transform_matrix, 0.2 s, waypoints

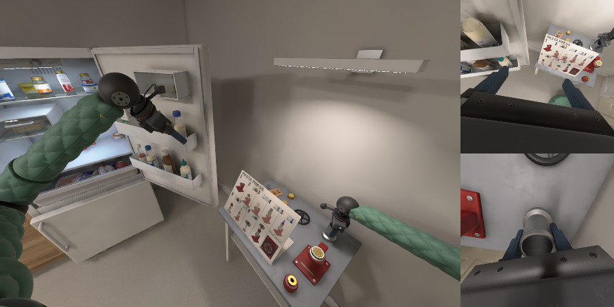R 736 -439 866, 0 0 -100, 95 -32 0, 51. L 618 321 1437, 52 -28 -81, -56 -82 -8, 110. Base. Camera 151 17 1685, 82 16 -54, 19 -98 0
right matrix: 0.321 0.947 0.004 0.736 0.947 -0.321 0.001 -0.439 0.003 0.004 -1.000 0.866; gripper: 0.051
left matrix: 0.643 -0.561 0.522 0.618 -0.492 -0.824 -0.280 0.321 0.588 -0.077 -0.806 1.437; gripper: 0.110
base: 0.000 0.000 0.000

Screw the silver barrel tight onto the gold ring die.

right matrix: 0.312 0.950 0.003 0.736 0.950 -0.312 0.002 -0.439 0.003 0.003 -1.000 0.869; gripper: 0.041
left matrix: 0.643 -0.561 0.522 0.618 -0.492 -0.824 -0.280 0.321 0.587 -0.077 -0.806 1.437
